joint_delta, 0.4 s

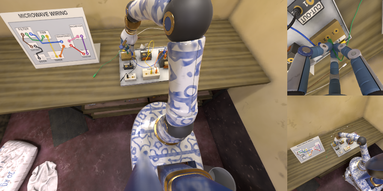R joints -6 24 11 97 8 43 -17, 568 181 939, 23 24 -94, 84 43 32, 1, tips 0 -15 146, 5 0 148, -5 1 149. Torso joints 454. Base. Head -7 66. Camera -1 144 1455, 41 -5 -91, -12 -99 0

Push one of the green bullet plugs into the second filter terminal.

R478496487513476479526501t500505498i488495493m513495493 B500500500
